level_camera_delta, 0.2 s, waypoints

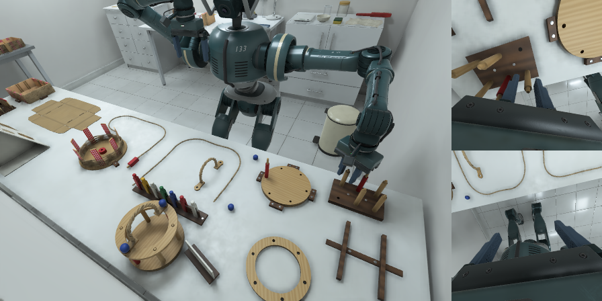R -148 303 840, 0 100 0, -88 0 47, 110. L 343 564 445, 0 100 0, -52 0 85, 32. Base. Camera 1407, -5 69 72, 100 7 0

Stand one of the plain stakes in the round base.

L500501500500500500469 B499500500
